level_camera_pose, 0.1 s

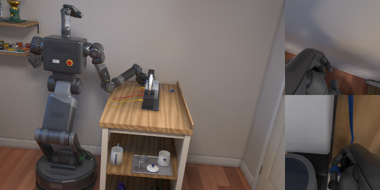R 104 754 2412, 56 19 80, -26 97 -5, 0, tips 13 37 105, 18 59 111, 6 45 62, -10 43 56, -22 41 51. L -596 651 2469, 54 84 -5, 58 -41 -71, 10, tips 17 -29 106, 17 -65 108, 6 -43 74, -10 -40 66, -22 -39 60. Base. Camera 812, 3 35 94, 100 -9 0
R526688853556519580474597495000t500500500i500500500m500500500r500500500l500500500 L351663867554584495558459429010t500500500i500500500m500500500r500500500l500500500 B500500500

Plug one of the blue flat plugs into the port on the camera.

R528688851556520580471596496000t508524482i507472476 Lt500500499
